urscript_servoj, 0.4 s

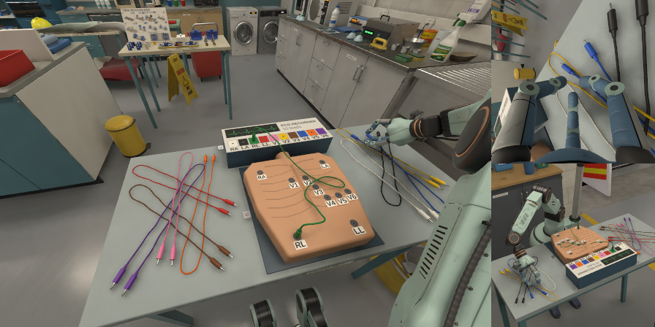R joints 53 30 80 64 56 85, 528 -411 46, 70 13 -71, -70 -12 -71, 23, tips 0 -20 147, 17 10 146, -17 10 147. Torso joints 86. Base. Head -13 46. Camera 80 192 484, 68 -16 -72, -22 -97 0
servoj([0.9173, 0.5228, 1.3877, 1.1119, 0.9739, 1.4789])
rq_move(213)
set_thumb([0.000, -0.020, 0.147])
set_index([0.017, 0.010, 0.146])
set_middle([-0.017, 0.010, 0.147])
set_torso([0.086])
set_base([0.000, 0.000, 0.0000])
set_head([-0.2245, 0.7987])

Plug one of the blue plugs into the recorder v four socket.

servoj([0.9084, 0.5433, 1.3553, 1.1037, 0.9887, 1.4801])
set_thumb([0.000, -0.019, 0.147])
set_middle([-0.016, 0.009, 0.146])
set_base([0.000, 0.000, -0.0001])
set_head([-0.2234, 0.7992])
